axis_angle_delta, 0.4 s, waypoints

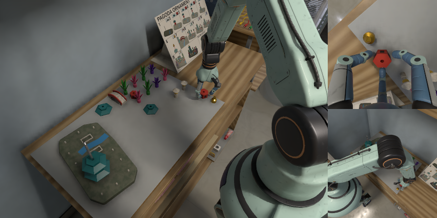R 380 -324 797, 0 0 -100, 89 46 0, 52, tips 0 -34 147, 29 17 146, -29 17 147. Base. Camera 73 374 1516, 40 -52 -75, -79 -61 0

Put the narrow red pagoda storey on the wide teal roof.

position: 0.0 0.0 -0.3; rotation: -0.63 -0.75 0.19 0.1; gripper: 4.5; thumb: 0.0 0.5 0.0; index: -0.4 -0.2 0.0; middle: 0.4 -0.3 0.0
base: 0.0 0.0 0.0
